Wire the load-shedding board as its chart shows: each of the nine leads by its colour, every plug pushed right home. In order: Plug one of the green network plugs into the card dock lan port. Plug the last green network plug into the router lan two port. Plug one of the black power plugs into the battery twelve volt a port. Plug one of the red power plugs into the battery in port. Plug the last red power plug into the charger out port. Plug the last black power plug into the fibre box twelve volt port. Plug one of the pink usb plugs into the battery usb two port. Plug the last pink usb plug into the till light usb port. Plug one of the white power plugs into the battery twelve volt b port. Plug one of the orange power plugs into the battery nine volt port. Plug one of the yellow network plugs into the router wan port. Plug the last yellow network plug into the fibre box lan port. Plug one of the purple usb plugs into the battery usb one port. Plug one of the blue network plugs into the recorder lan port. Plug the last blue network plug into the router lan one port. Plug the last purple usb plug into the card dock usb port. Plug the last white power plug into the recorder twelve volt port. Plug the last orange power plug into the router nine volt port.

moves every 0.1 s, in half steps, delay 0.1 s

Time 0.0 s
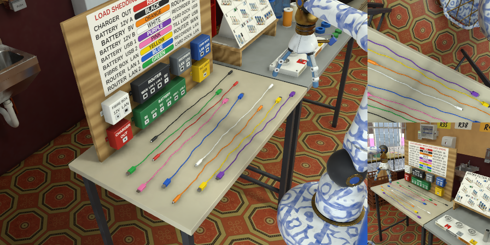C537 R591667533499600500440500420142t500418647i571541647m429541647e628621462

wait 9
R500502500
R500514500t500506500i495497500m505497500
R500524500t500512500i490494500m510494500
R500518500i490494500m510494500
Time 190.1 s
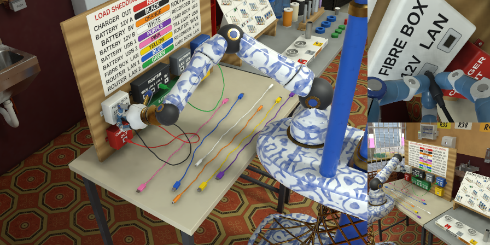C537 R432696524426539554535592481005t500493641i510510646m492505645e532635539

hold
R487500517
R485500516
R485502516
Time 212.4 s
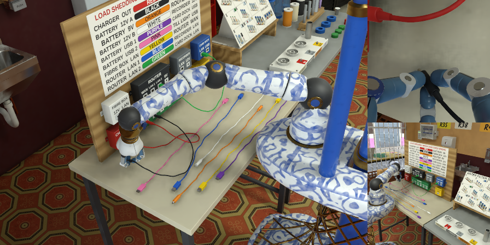C537 R437730506480593530552536423007t500488644i511505646m490505646e519660528

R529416518531478526500t500509496i478491486m522491486
R529410525534476528500t500509495i478491485m523491485
R520410533532476530500t500510495i477490484m524491484e547422528
R509420537531478529500i476490484e545436527
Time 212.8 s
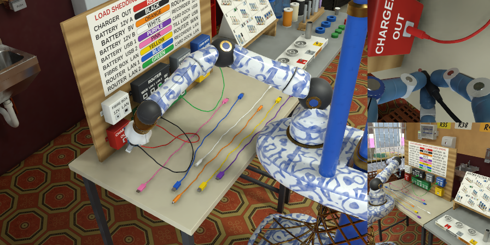C537 R442712510457579545553562442007t500488643i510505646m490505645e527642535

R495440539525484524500
R484460533517488518500i476491484
R483480525510494510500
R489492514
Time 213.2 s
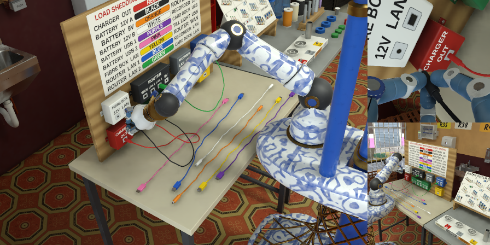C537 R441698518438560550547580462007t500489643i510505646m490505645e534631539

R494498505
hold
Rm525492484
hold
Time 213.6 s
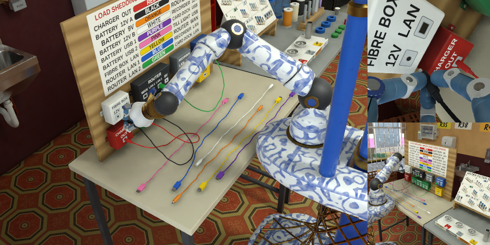C537 R439697520437558551546581464007t500489643i510505646m490505645e534631539

R499500502500500503500
R494498505504498505500t500509495i475491483m525491483
R490498510507498508500
R486498512508500509500
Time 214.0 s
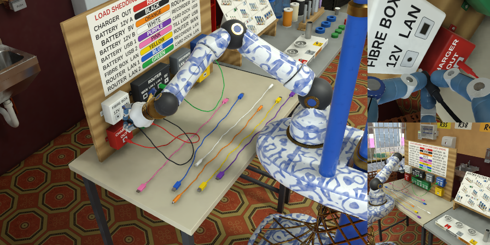C537 R438697520435557551544582465006t500489643i510505646m490505645e534631539

R486498512507500510500
R488500509
R491500506t500508496i475492483m525492483
R493500502
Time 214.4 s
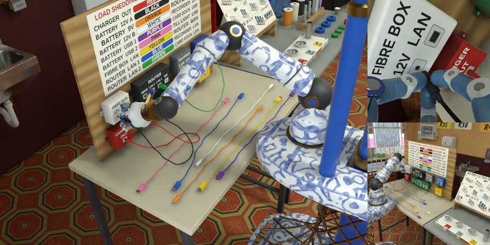C537 R435696523432550554539587469006t500489643i510505646m490505645e533633539

R493502502
R495502504
R494502505
hold
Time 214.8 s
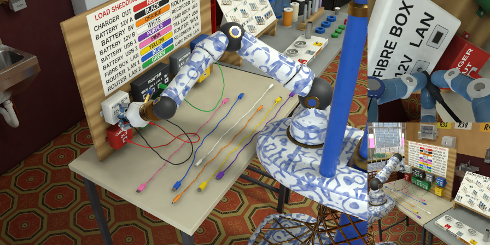C537 R434697523432550554539587469007t500489643i510506646m490505645e533633539

Rt500506497m525492483
hold
hold
R495500504503500502500
R494500505504500505500
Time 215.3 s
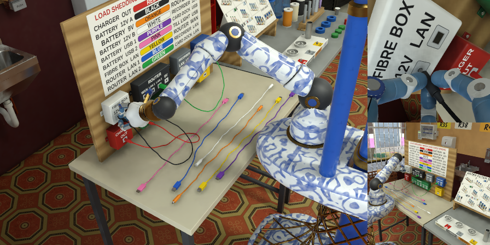C537 R434697524432549554539587469007t500489643i510506646m490506645e533633539

R492500507504500505500
R494500508505500506500
R491500508505500506500t500505498m526492483
R490500510505500506500i475491484
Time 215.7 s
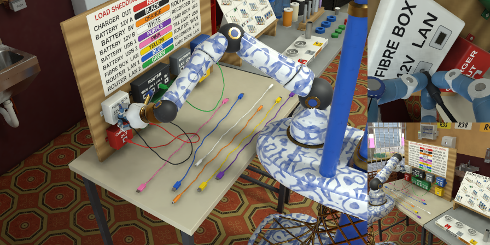C537 R433697524430545555535589472007t500490643i510507645m490506645e532634538

R489500511m526492483
R487498513
Rt500503499m527492482
R489500514i476489484m527492482
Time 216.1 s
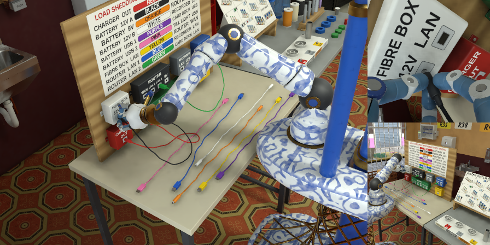C537 R433696524429543556534590474007t500491642i509509645m490507646e532634538

hold
hold
Ri477488484m527492482
hold
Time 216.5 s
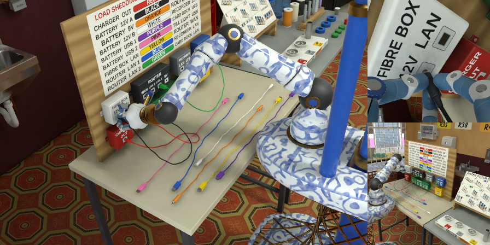C537 R433696524429542556534591474007t500491642i509509645m490508645e532634538

R492500514
R493500515
R492502517
hold
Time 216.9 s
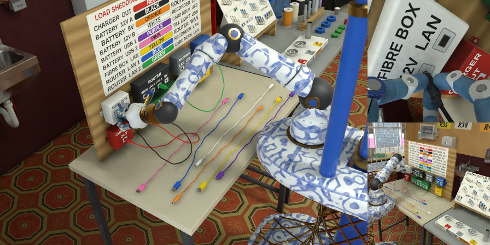C537 R433696524428542556533591474007t500491642i509509645m491508645e532634538

R491502516
R489502517
R488502516t500502500i476487484
R488502516
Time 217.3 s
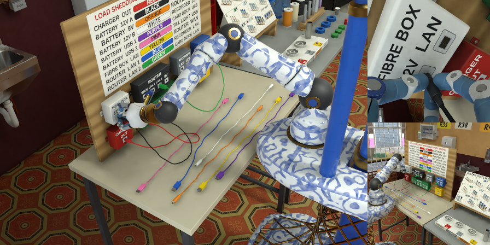C537 R432696525428542556533591474007t500491642i509509645m492509645e532634538

hold
Rt500508495i480484485m519484485
hold
hold
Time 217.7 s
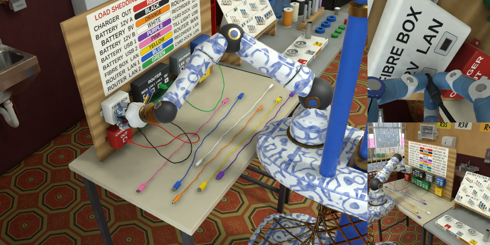C537 R432696525428542556533591474006t500490642i509508645m492508645e532634538

hold
Ri479486485m520487486
hold
R499500502500500500500
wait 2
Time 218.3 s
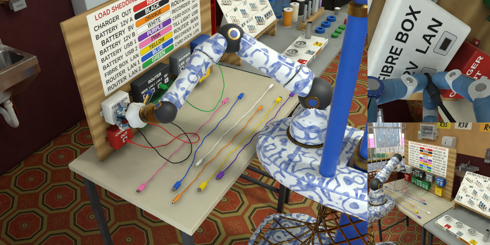C537 R432696525428542556533591474006t500490642i509507645m492507645e532634538

hold
R500500500
hold
Rt500510495i478488485m520489486
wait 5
Ri479489486m520490487
R498500503t500505498i490494495m510495495
R496500509t500499500i499500500m500499500
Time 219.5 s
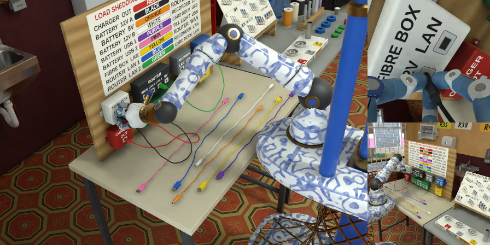C537 R432696525428542556533591474006t500489642i509507645m492507645e532634538

R494500511500502500500i501500500m499500500
Rt500498500i501500499m499500499
Rt500497500i502500499m499500499
Rt500495501i503501499m498501499
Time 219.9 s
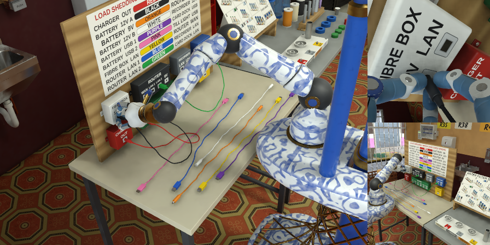C537 R432696526429542556533591474009t500489642i511509646m489509646e532634538

Rt500494502i503501500
Rt500493502m498501499
Rt500493503m499500500
Rt500492503
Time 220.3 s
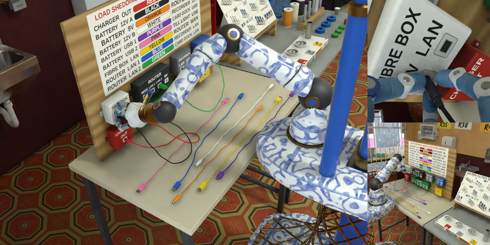C537 R432696526429542556533591474015t500487640i514510645m487510645e532635538

Rt500492504
Rt500491504
R500498503t500491505
R502498501
Rt500491505
R500500500
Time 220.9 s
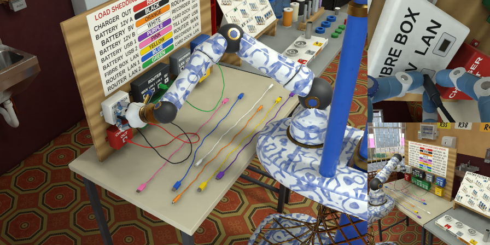C537 R432696526429542556533591474016t500485642i514510645m487510645e532634538

R502498501
R503498500t500492503
R507498498
R513498493t500495502
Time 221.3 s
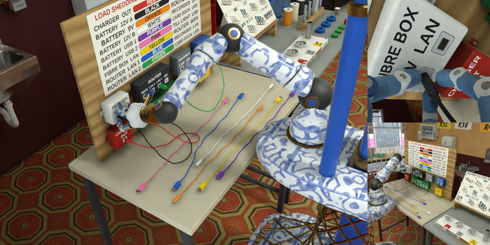C537 R433696525429542556533591474019t500481644i514510645m487510645e532634538

R522494484
R534490476500498500500t500504499i502501500m497501500
R542486469498492496500t500507498i503501500
R544480463494482491500t500504500i504501501m496501501
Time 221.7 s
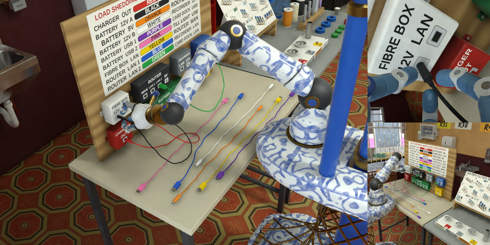C537 R439695521428542555534591474021t500479645i514510645m486510645e534631537

R540480458494472485500t500500501m496501502
R536482457493462480500t500497502i503501501
R529488459491454476500t500497501
R523496460491452473500e546478542
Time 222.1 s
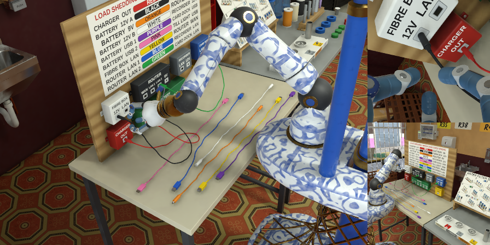C537 R447692511423554535550584480025t500480646i518511646m482511646e543622541

R516504462492452474500m499500500e531494542
R511510463495452474500t500499500e519504537
R508516466498452473500
R504520468498452473500
